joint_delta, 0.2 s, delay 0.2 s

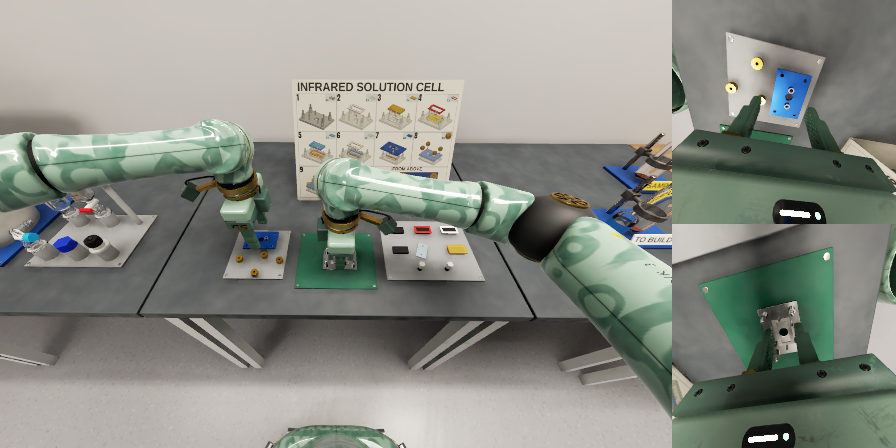R joints 86 13 -84 94 111 -114 27, 480 -6 20, 1 0 -100, -100 0 -1, 28. L joints 104 39 -99 101 119 -97 0, 523 178 57, 1 -1 -100, 100 -1 1, 62. Torso joints 231. Base. Head 1 49. Camera 192 1 461, 66 1 -75, 1 -100 0

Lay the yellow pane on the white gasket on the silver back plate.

R526512503515534489510500 B500500500
